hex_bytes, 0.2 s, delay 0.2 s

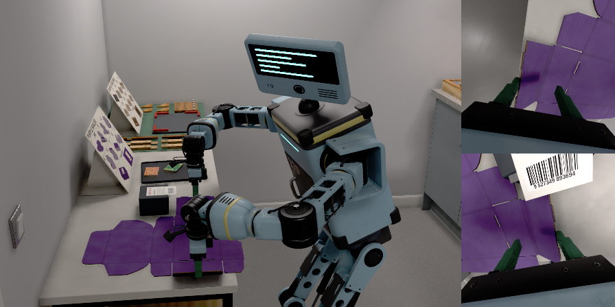R -140 909 1842, 1 98 -18, -7 18 98, 71. L -105 909 1386, -2 98 19, -9 -19 98, 71. Base. Camera 969, 0 37 93, 100 1 0

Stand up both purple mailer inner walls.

8036847057D28048065D17F797C70382080B8025D1800800800
